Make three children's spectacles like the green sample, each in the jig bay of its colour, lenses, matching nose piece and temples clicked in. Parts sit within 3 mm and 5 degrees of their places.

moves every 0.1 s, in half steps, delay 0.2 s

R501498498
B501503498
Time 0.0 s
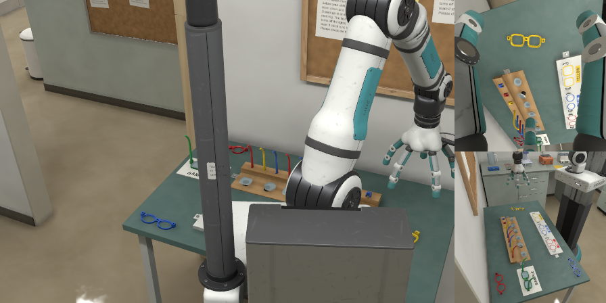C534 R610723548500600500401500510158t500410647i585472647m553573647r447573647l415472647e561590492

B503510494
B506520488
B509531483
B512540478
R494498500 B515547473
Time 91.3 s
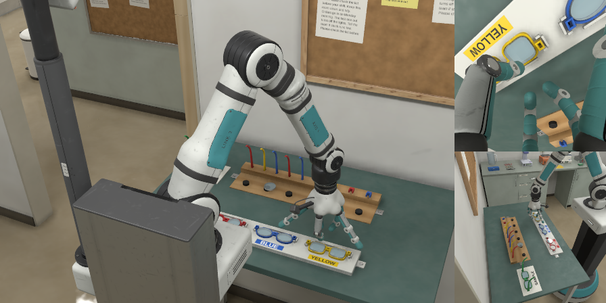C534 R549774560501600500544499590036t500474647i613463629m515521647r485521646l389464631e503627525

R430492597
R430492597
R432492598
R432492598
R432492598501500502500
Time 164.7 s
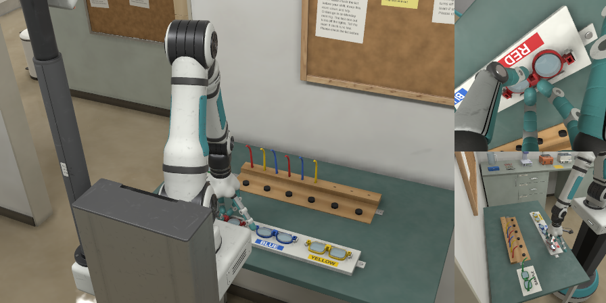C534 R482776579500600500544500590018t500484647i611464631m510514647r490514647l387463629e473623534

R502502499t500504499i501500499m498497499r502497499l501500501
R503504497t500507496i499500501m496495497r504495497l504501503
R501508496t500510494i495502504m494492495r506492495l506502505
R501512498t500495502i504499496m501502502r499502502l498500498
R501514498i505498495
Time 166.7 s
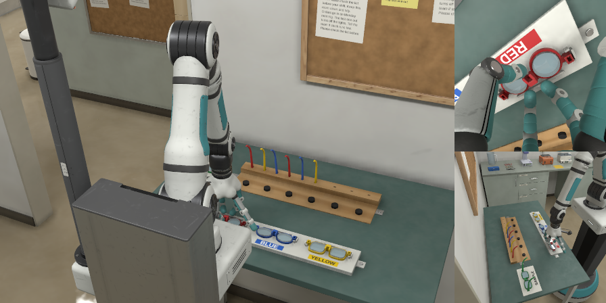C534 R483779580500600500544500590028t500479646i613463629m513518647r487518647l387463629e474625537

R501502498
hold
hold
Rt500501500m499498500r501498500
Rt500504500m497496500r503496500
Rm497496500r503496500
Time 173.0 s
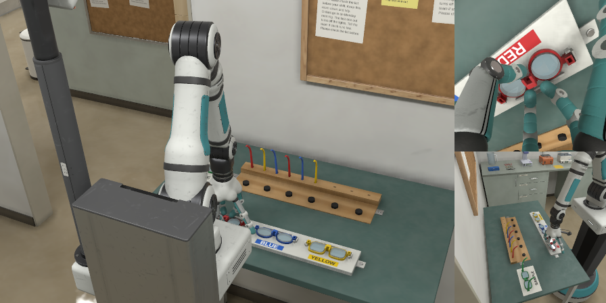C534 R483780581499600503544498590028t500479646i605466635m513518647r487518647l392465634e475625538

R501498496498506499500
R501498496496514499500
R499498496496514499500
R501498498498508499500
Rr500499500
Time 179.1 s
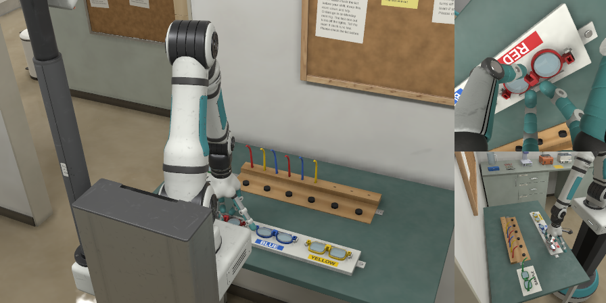C534 R482777580500600500545500590030t500479646i613463629m513518647r486520647l388464630e474624535

R501510496
R501510498
R501508498
hold
hold
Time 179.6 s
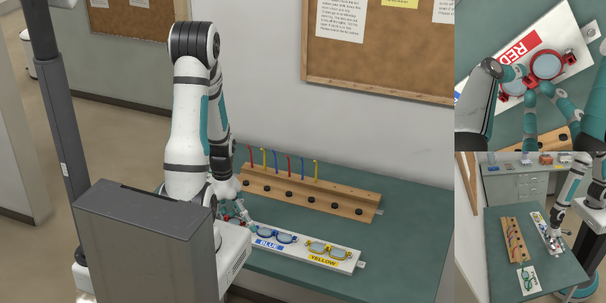C534 R483780580500600500545500590028t500478646i613463629m513518646r487517646l388464630e474625538

Rt500501500m499499500r501499500
Rt500504500m497496500r503496500
hold
Rt500505500m497496500r503496500
Rt500505500m500499500r500501500
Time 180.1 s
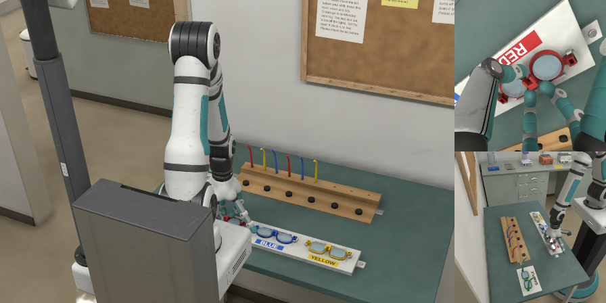C534 R483780580500600500545500590023t500481646i613463629m511516647r488516647l388464630e475625538

Rt500505500r500501499
Rt500502499i499500501m497496498r503496498
Rt500506496i497501503m494492496r507491496l502501502
Rt500510493i494502505m491488493r509488494l505502505
Rt500511493i494502505r509489493l507502506
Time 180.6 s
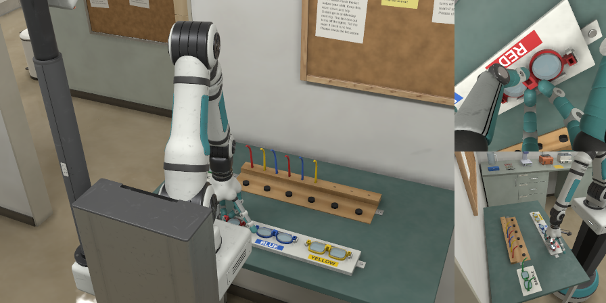C534 R483780580500600500545500590019t500485647i612463629m511515647r488515647l388464630e475625538

Ri494502505l507502506
Ri494502505r509491493l506502505
Ri494502504l506502505
Ri494502504
Ri494502504r508491494
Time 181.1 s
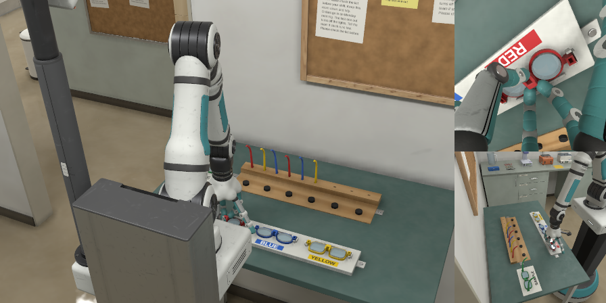C534 R483780580500600500545500590017t500485646i605466636m510514647r489513647l395466636e475625538

Ri494502504
R501496496i493502504
R501492496i493502504
Ri494502503
hold
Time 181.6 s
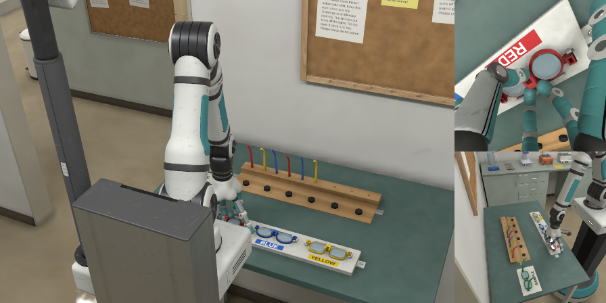C534 R483780580500600500545500590017t500485646i594469642m510514647r490514647l400468640e475625538

R501498498
hold
hold
R501496498
hold
R501496498
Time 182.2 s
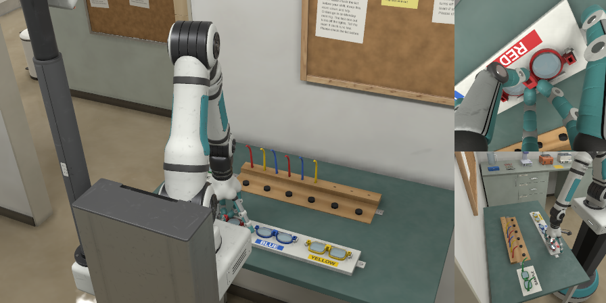C534 R483779580500600500545500590017t500485646i590470645m510514647r490513647l400468640e474624537

hold
hold
hold
R502490499
R502484499
R501486498
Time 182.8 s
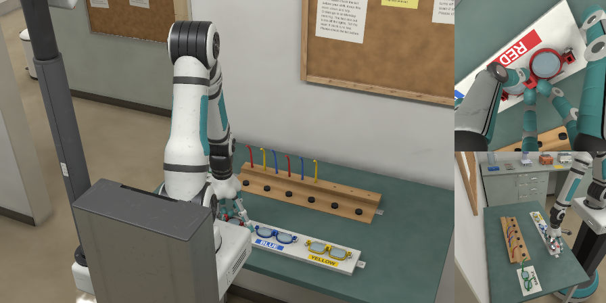C534 R483778580500600500545500590017t500485646i590470645m510514647r490513647l400468640e474624536

R501494498
hold
hold
hold
hold
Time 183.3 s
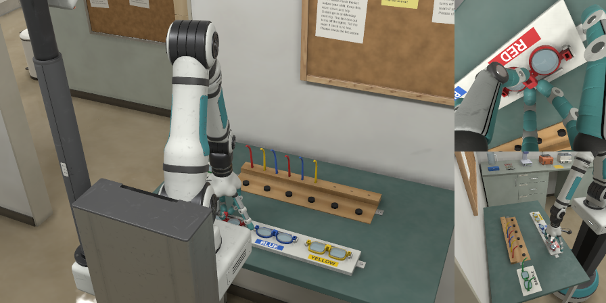C534 R483777580500600500544500590017t500485646i590470645m510514647r490513647l400468640e474623535

hold
R503498497
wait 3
R501504498504500501500
R501510498506500502500
R502512499
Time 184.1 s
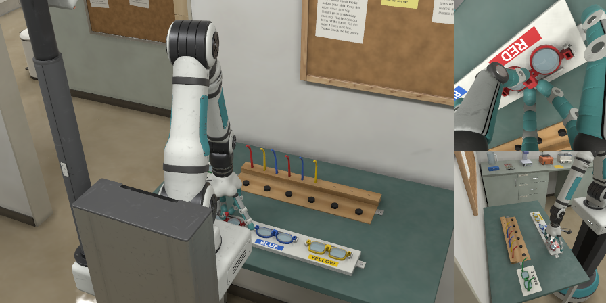C534 R483777580500600501545499590017t500485646i590470645m510514647r490513647l400468640e474623535

R502510499502500501500
R501508498
R501506496
hold
hold
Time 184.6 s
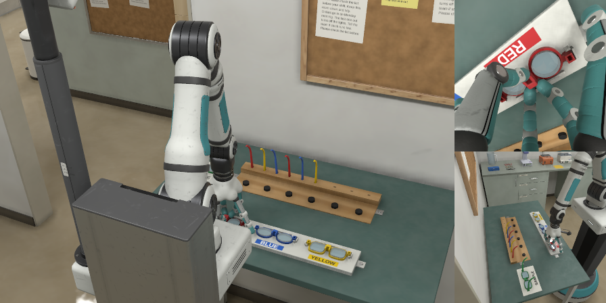C534 R483780581499600503545498589017t500485646i590470645m510514647r490513647l400468640e475625538

R501498498
hold
Rt500508496m494492495r506494496
Rt500503499m498497499r502498499
Rt500499500m500501500r500501500
Rm500501500
Rt500499499m500501499r500501499
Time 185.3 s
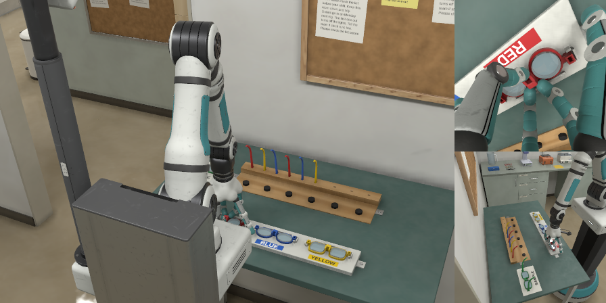C534 R483780581499600503545498590018t500484646i590470645m510514647r489514647l400468640e475625538

Rm500501499r499501499
Rt500497500m502502500r498502500
Rt500497500m502502500r498502500
Ri504499498m502502500l498499498
Ri512496493r500501500l493498495
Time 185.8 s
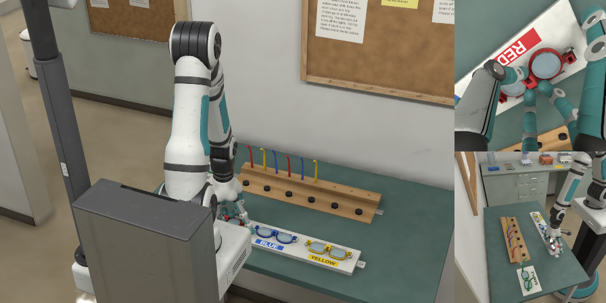C534 R483780581499600503545498589023t500481646i590470645m512516647r488516646l400468640e475625538

Rt500499500i513496492l492497494
Rt500499501i513496492l491497493
Ri511497492l494498494
Ri509497493
Ri506498495l497499497
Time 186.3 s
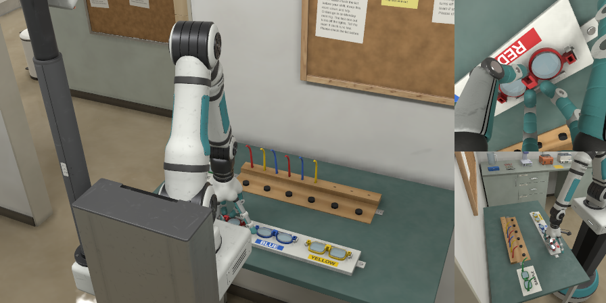C534 R483780581499600503545498589027t500479647i606465635m513518647r487517646l391465632e475625538

R501496496
R501488496i502500498
R499480496t500502500i501500499m499499500r501499500
R496480491498500499500t500505500m497496500r503496500
R494486484494500498500t500505500
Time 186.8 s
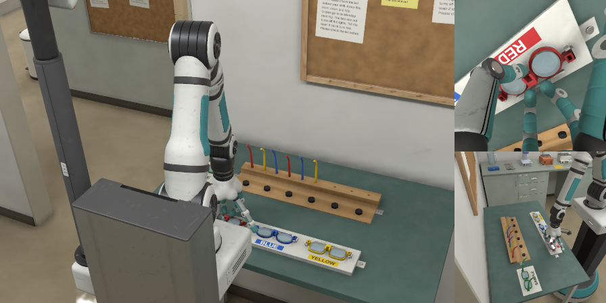C534 R483779580499600503545498589027t500479647i612464630m513518647r487517646l387463629e475624537

R495494486t500505500m497496500r503496500
R499500496t500503499m499498499r501498499
Rt500507496i500499500m496495497r503495497l503501502
R501502498t500501500i502499498m500499500r501500500l499500500
Rt500503499i501500499m498497499r502498499l501500501
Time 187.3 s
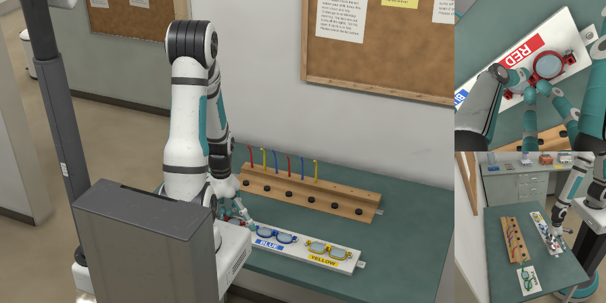C534 R482777578500600500545500590015t500486646i611464631m510513646r491513646l388464629e474623534

R501502496t500506497i498501502m496495497r504495497l503501503
R502508499t500498501i501500499m500500501r500500501l499500499
R502512499
R501514498
R499518496i502499498m502505503r498505503
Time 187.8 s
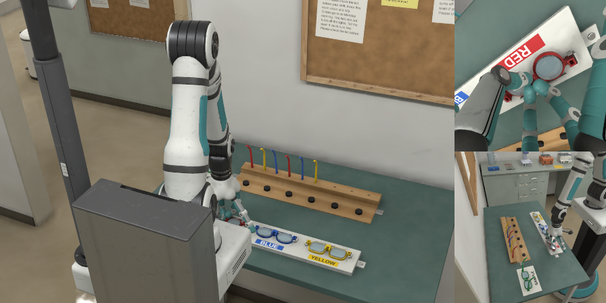C534 R482778579500600500545500589006t500488646i611464631m507508644r493508644l388464630e474624536

hold
Rm503508504r498508504
R500504494i501500499m503509505r498509505
R500494494t500497500m505512506r496511506
R501488498t500494500m507514505r493514505
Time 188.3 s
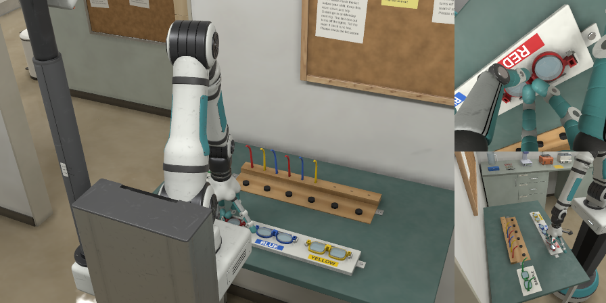C534 R482779578500600501545499590008t500486646i613463629m507508644r493508644l387464629e474624536

R502488501t500493500m508514504r491514504
R505494503m505507500r495507500
R508500508i502499498m500499498r499499498
R507504506m498495498r502495498
R502508501
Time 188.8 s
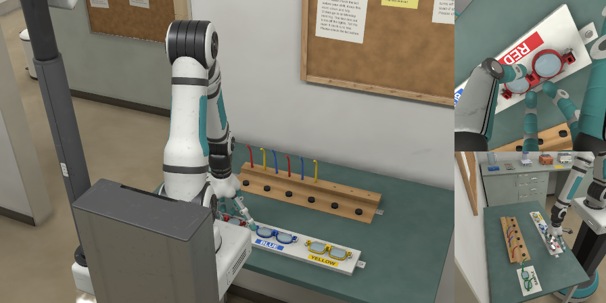C534 R482777579500600500545500590034t500479646i611464631m515523649r485522649l387464629e474623534

R501510498m499497499
R501510498
R501508498
R501506498
hold
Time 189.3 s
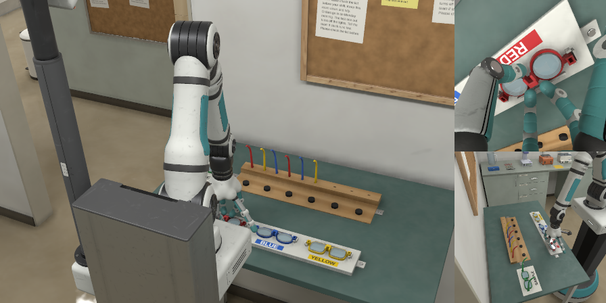C534 R483780580500600500545500590027t500478647i613463629m513518647r487518647l387464629e474625537

hold
Rt500502500m499499500r501498500
Rt500505500m497496500r503495500
hold
Rt500505500m497496500r501499499
Rt500505500m500500499
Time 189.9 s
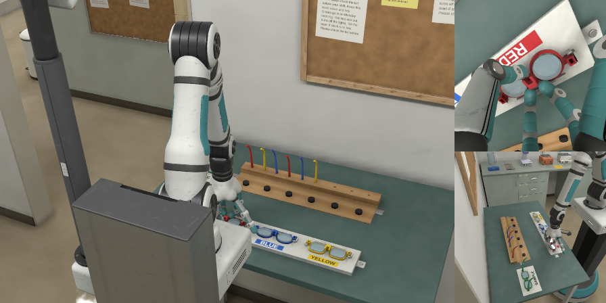C534 R483780580500600500545500590023t500481647i613463629m511516647r488516648l387464629e475625538

Rt500505500
Rt500502498i499500500m497496498r503496498l501500501
Rt500506496i497501503m494491496r506491496l503501503
Rt500507495i494502505m493490495r507490495l506502505
Ri493502506l506502505
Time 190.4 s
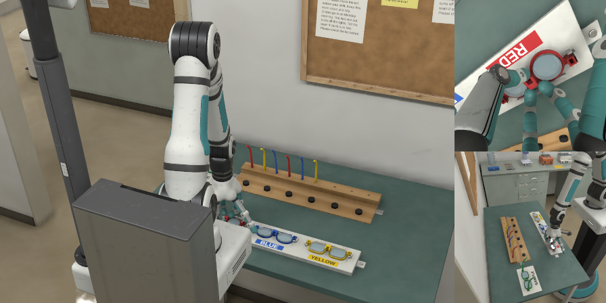C534 R483780580500600500545500590020t500486647i612463630m511516647r489516647l387464629e475625538

Rt500509495i493502505m493491495r507492495l506502505
Rt500508495i494502505m493492495l506502505
Rt500509495i494502504m493491495r507491495l506502504
R501498496t500511493i494502504m492490493r508490493l506502504
R501494496i497501502l507502504
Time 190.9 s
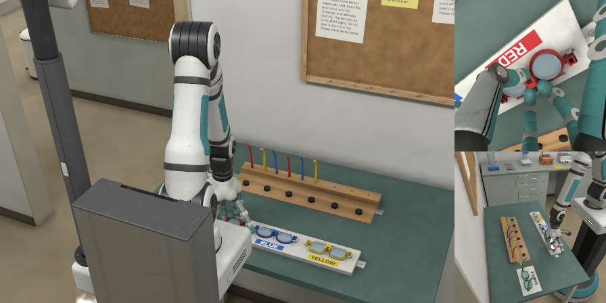C534 R483780580500600500545500590017t500486646i602467639m510514647r489514647l397467637e475625538

R501492496i496502502l507502504
Ri496502502r508490494l507502504
hold
Ri495501502m492490494r508491494l505501503
Rt500511494i495501502l505501503
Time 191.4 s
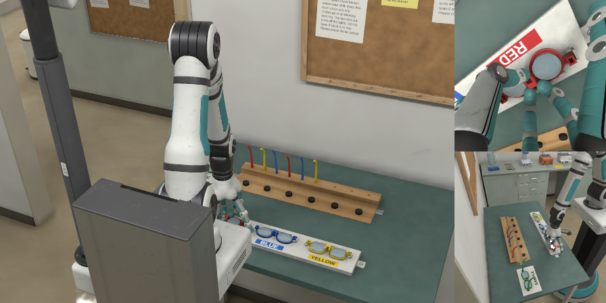C534 R483780580500600500545500590017t500486646i595469643m510514646r490514647l406470643e475625537

hold
R499500496
R499504496t500508495m494492495r506493495
R501504496t500503499i501500500m498497499r502497499l499500500
Rt500499500m500501500r500501500l499500499
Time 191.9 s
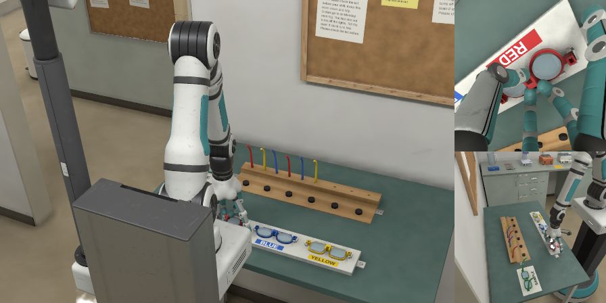C534 R483780580500600500545500590017t500486646i590470644m510514647r490514647l411471645e475625538

hold
Rt500499499m500500499r500500499
Rm500500499r500500499
Rt500497500m502502499r498502499
Rt500496500
Rm502502500r498502500
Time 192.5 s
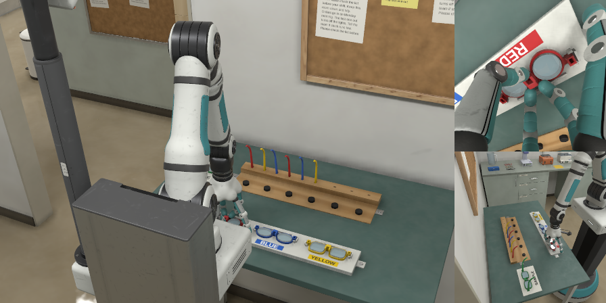C534 R483780580500600500545500590021t500484645i591470644m512516647r489516647l410471645e475625538

Rt500498500i507498496m501501500r499501500l492497496
Rt500498501i513496492l485495491
Rt500498501i513496492l484495490
Ri512496491r500499500l486496490
Ri510497492l491497493
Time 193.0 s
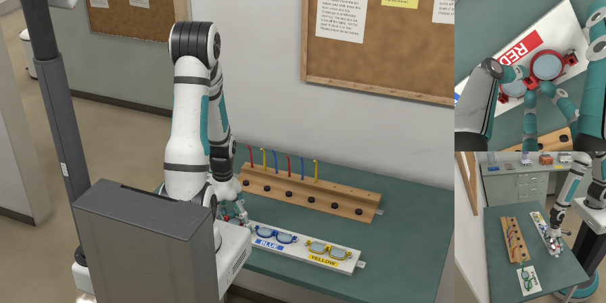C534 R483780580500600500545500590028t500480646i599468640m513518646r487518646l400467639e475625538

Rl494498495
R500496500500498500500t500501500i505498495m499499500r501499500l496499497
R504478509500490500500
R510456523498480499500t500503499i501500500m498498499r502498499l501500500
R519440551498456499500t500501500i501500499m500499500r501500500l500500499
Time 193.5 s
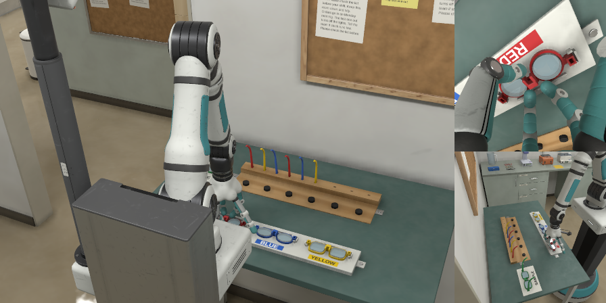C534 R483780581500600500543500590027t500479646i611464630m513518646r487517646l387463629e474624537

R526430580498434501500m500499500
R531426593496424501500t500504499i499500501m498497499r502497499l498499498
R532428598496422501500t500500501i501500500m499500500r500500501l496499496
R533436600495422503500t500501500r500499500
R535446603495422503500t500504498i497501502m497497498r502497498l498499498
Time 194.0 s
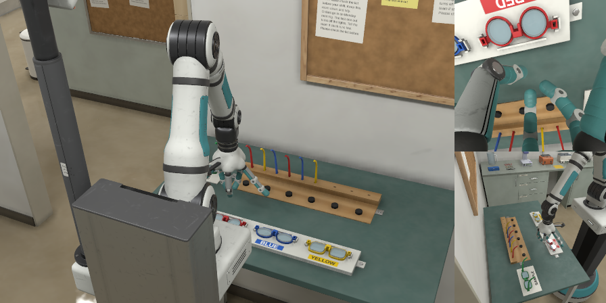C534 R489762600500600497490503599022t500482646i612463629m512516646r489516646l391465633e475624536

R537460609495422503500t500500501i499500500m500500501r500499500l496499496
R538470612495422505500t500501500m500499500r500499500l496499497
R538478614497422505500t500504498i499500502m499497499r502497499l498499498
R536486611498426506500t500499501i501500500m500500501r500500501l496499496
R532510598498436506500t500497501i501500499l498499498
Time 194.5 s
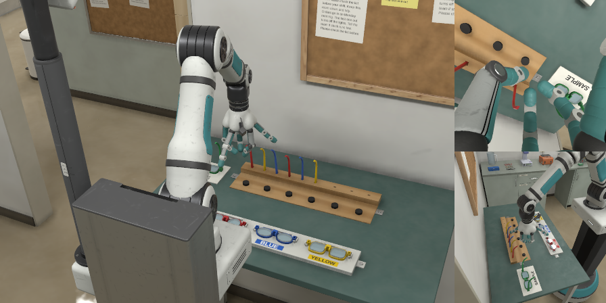C534 R499750631500600491424506565020t500483646i612464630m511515646r489514646l389464631e480636553

R525532577499448504500
R514542541501472502500
R503540511502492501500
R501524498
R501506496502500499500
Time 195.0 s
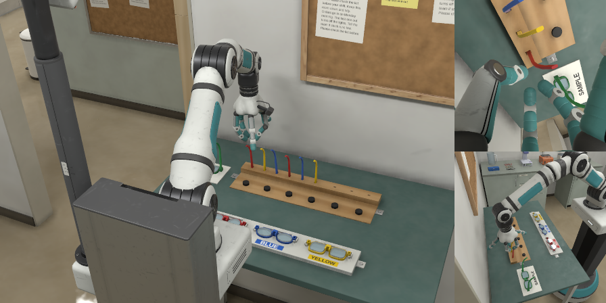C534 R505757651500599489403503525021t500481647i612464629m511515647r489514647l387463629e483653567

R501498496
Ri500500501
R501502496
R500518492497500497500
R500534485493500494500
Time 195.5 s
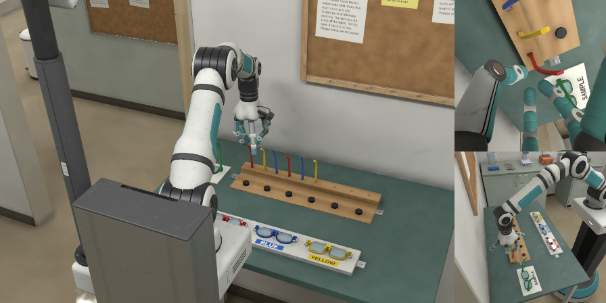C534 R505759651501599490403503525021t500481647i613463629m511515647r489514647l387463629e483653567

R498534483495500495500
R498524483497500497500
R499510487
hold
hold
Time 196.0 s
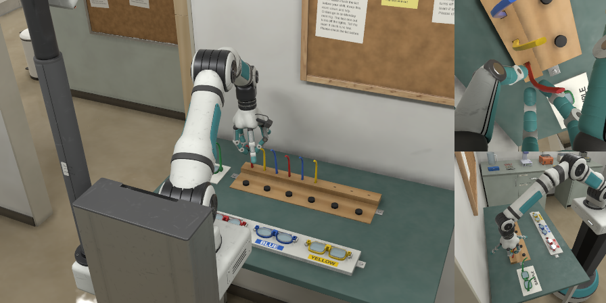C534 R505766648504599486403508524021t500481646i613464630m511515647r489514647l387463629e482655569

Rt500502500m499498500r501499500
Rt500505500m497495500r503496500
hold
Rt500505500m496495500r504496500
Rt500505500m496495499r504495499
Rt500505500m496495499
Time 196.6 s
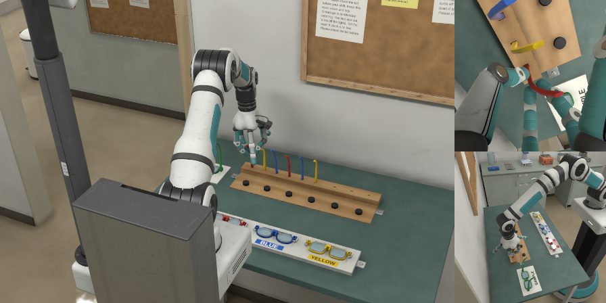C534 R504766648505599486403508524013t500486647i613464630m509511647r491511647l387463629e482655569

Rt500505500m496494501r504495500
Rt500505500m495494502r504495501
Rt500500499m498500498r505495501
Rt500510494i499500501m491490491r507492493l501501501
Rt500520486i496501503m486484484r512485485l504501504
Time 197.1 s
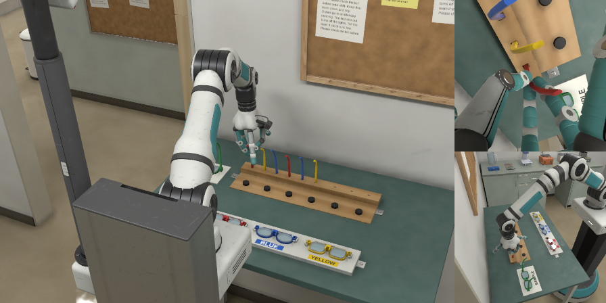C534 R504766648505599486403508524003t500491648i613464630m507507651r493507649l387463629e482655569

Rt500522485i493502506m485483485r513486484l506502505
Rt500519487m488485487r511487487l506502505
Ri494502505r512486488l506502505
Ri494502505r512485488l506502505
Ri494502505m488484487r512485487l506502505
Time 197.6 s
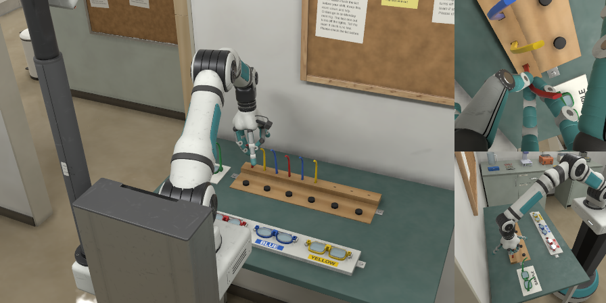C534 R504766648504599486403508524000t500493646i607465634m505505647r494507647l393465634e482655569

Rt500519487i494502504r513484487l506502504
R501494496t500520486i498501502m487483486r513484486
R499480496i499500501
R499464496t500520485i498501501m487482485r513483485l504501502
R499458498t500521485i499500500m486482485r514483485l505502503
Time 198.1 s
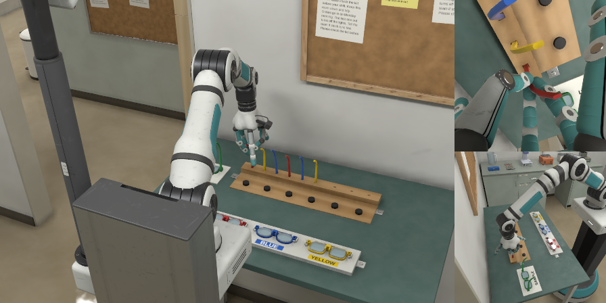C534 R504766647504599486403508524000t500493646i599468641m505505647r494507647l401468640e482655569

R501460498i501500500m486482484l505502503
R501476498t500521485m486481484r514482484l505502502
hold
Rt500522484i501499499m485480483r515481483l503501501
Ri498500501m485480482l502500501
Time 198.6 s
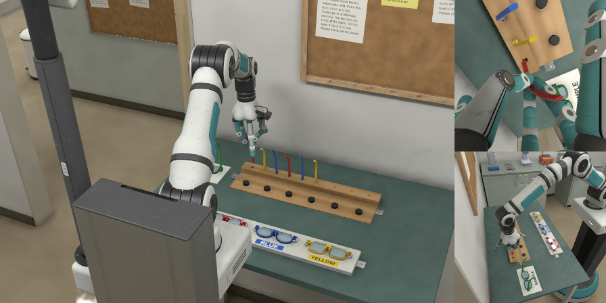C534 R504757647505599486403508524000t500493645i598468641m505505647r494507647l408470644e482651566

R498496493t500523483r515480482
R486496474499498502500i497501502l501500501
R474496450501498504500
R457494420501500504500
R445494398500500506500
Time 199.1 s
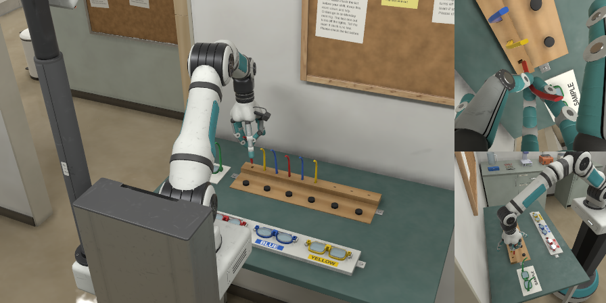C534 R501757642503599486403506523000t500493645i596469642m505505647r494507647l410471645e480646563

R439494388500498508500
R439494388498498508500
R438494390498500508500
R440496391500500508500
R440494391500498508500
